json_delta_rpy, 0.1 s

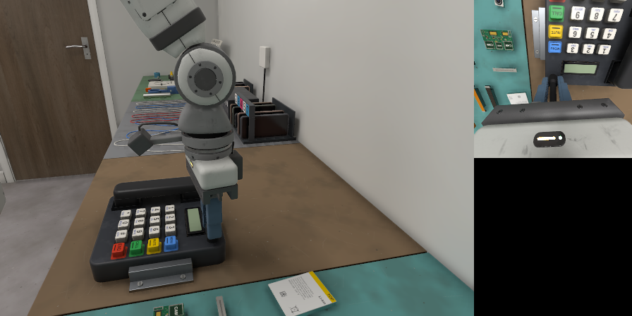R 497 -150 63, 0 0 -100, 10 99 0, 18. Base. Camera 370 -506 339, 39 83 -40, 90 -43 0

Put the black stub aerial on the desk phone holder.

{"arm": {"grip": 0.30}}
